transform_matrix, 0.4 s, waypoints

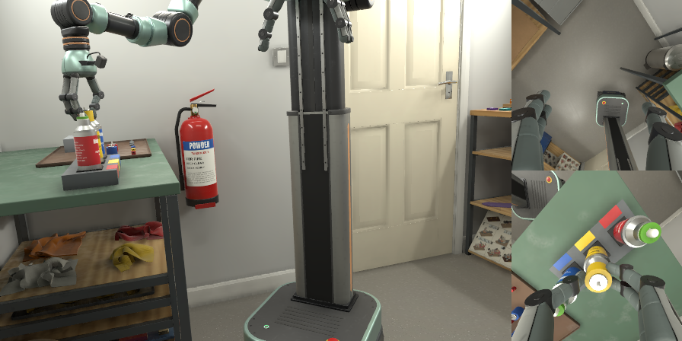R 575 -350 1021, 0 0 -100, 99 10 0, 26, tips 0 -22 145, 12 20 146, -12 22 146. L 596 233 1134, 0 0 -100, 0 -100 0, 126, tips 0 75 145, 12 -74 147, -12 -74 147. Base. Camera 1282 506 1058, -86 -48 -20, -47 88 -6
right matrix: -0.101 0.995 0.001 0.575 0.995 0.101 0.005 -0.350 0.005 0.002 -1.000 1.021; gripper: 0.026; thumb: 0.000 -0.022 0.145; index: 0.012 0.020 0.146; middle: -0.012 0.022 0.146
left matrix: 1.000 -0.001 -0.002 0.596 -0.001 -1.000 0.000 0.233 -0.002 0.000 -1.000 1.134; gripper: 0.126; thumb: 0.000 0.075 0.145; index: 0.012 -0.074 0.147; middle: -0.012 -0.074 0.147
base: 0.000 0.000 0.000

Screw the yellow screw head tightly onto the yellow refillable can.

right matrix: -0.088 0.996 0.002 0.575 0.996 0.088 0.004 -0.351 0.004 0.003 -1.000 1.026; gripper: 0.029; thumb: 0.000 -0.024 0.145; index: 0.012 0.023 0.146; middle: -0.012 0.025 0.147
left matrix: 1.000 0.000 -0.002 0.596 0.000 -1.000 0.001 0.233 -0.002 -0.001 -1.000 1.135
